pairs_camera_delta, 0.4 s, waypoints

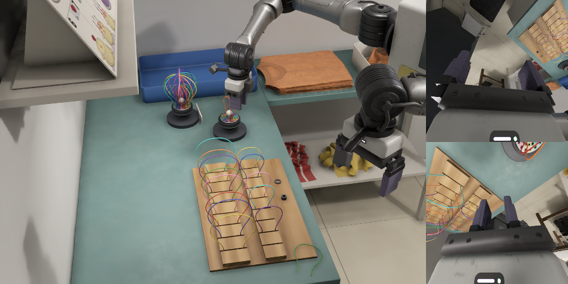R 83 -129 1756, 3 80 60, 46 -54 70, 27. L 282 56 988, 4 80 60, -60 -47 65, 94. Base. Camera 1976, -3 -80 -60

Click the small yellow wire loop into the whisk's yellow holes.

R: position x=+15 y=+26 z=-56 rotation rx=-0.3 ry=-13.7 rz=-10.9
